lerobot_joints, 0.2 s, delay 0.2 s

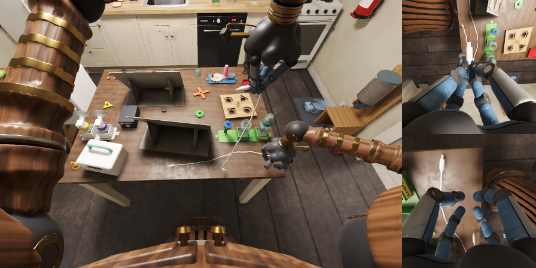R joints 77 75 -124 121 58 -71 -80, 468 -365 107, 0 0 -100, -69 72 0, 32, tips 0 -26 179, 25 0 178, 0 26 179, -26 0 179. L joints 6 105 -78 103 -74 98 143, 495 -167 590, 1 0 -100, 72 69 1, 1, tips 0 11 182, 10 1 184, 0 -9 183, -9 1 183. Torso joints 588. Base. Head 0 57. Camera 107 -5 939, 54 0 -84, 0 -100 0
{"right_j1.pos": 77.1, "right_j2.pos": 75.1, "right_j3.pos": -123.6, "right_j4.pos": 120.8, "right_j5.pos": 58.1, "right_j6.pos": -71.1, "right_j7.pos": -80.1, "right_grip.pos": 16, "right_thumb_x.pos": 0.0, "right_thumb_y.pos": -25.7, "right_thumb_z.pos": 178.9, "right_index_x.pos": 25.4, "right_index_y.pos": -0.2, "right_index_z.pos": 178.5, "right_middle_x.pos": 0.0, "right_middle_y.pos": 25.9, "right_middle_z.pos": 178.8, "right_ring_x.pos": -25.9, "right_ring_y.pos": -0.1, "right_ring_z.pos": 179.0, "left_j1.pos": 6.1, "left_j2.pos": 104.8, "left_j3.pos": -78.5, "left_j4.pos": 102.7, "left_j5.pos": -73.6, "left_j6.pos": 97.6, "left_j7.pos": 143.0, "left_grip.pos": 0, "left_thumb_x.pos": 0.0, "left_thumb_y.pos": 11.4, "left_thumb_z.pos": 182.0, "left_index_x.pos": 9.6, "left_index_y.pos": 0.8, "left_index_z.pos": 183.5, "left_middle_x.pos": 0.3, "left_middle_y.pos": -9.1, "left_middle_z.pos": 183.4, "left_ring_x.pos": -8.9, "left_ring_y.pos": 1.2, "left_ring_z.pos": 183.1, "t1.pos": 587.9, "forward.pos": 0.0, "left.pos": 0.0, "turn_left.pos": 0.0, "pan.pos": 0.0, "tilt.pos": 57.2}

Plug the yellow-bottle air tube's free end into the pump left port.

{"right_j1.pos": 75.1, "right_j2.pos": 73.5, "right_j3.pos": -123.6, "right_j4.pos": 120.1, "right_j5.pos": 57.1, "right_j6.pos": -71.8, "right_j7.pos": -78.3, "right_grip.pos": 16, "right_thumb_x.pos": 0.0, "right_thumb_y.pos": -25.4, "right_thumb_z.pos": 178.9, "right_index_x.pos": 25.5, "right_index_y.pos": -0.2, "right_index_z.pos": 178.4, "right_middle_x.pos": 0.0, "right_middle_y.pos": 26.0, "right_middle_z.pos": 178.8, "right_ring_x.pos": -25.7, "right_ring_y.pos": -0.3, "right_ring_z.pos": 178.8, "left_j1.pos": 12.6, "left_j2.pos": 102.8, "left_j3.pos": -78.9, "left_j4.pos": 109.3, "left_j5.pos": -74.3, "left_j6.pos": 95.9, "left_j7.pos": 142.7, "left_grip.pos": 0, "left_thumb_x.pos": 0.0, "left_thumb_y.pos": -7.7, "left_thumb_z.pos": 170.9, "left_index_x.pos": -18.5, "left_index_y.pos": -0.2, "left_index_z.pos": 168.5, "left_middle_x.pos": 0.1, "left_middle_y.pos": 18.1, "left_middle_z.pos": 168.3, "left_ring_x.pos": 18.0, "left_ring_y.pos": 0.4, "left_ring_z.pos": 168.1, "t1.pos": 588.0, "forward.pos": 0.0, "left.pos": -0.2, "turn_left.pos": 0.0, "pan.pos": -0.1, "tilt.pos": 57.3}
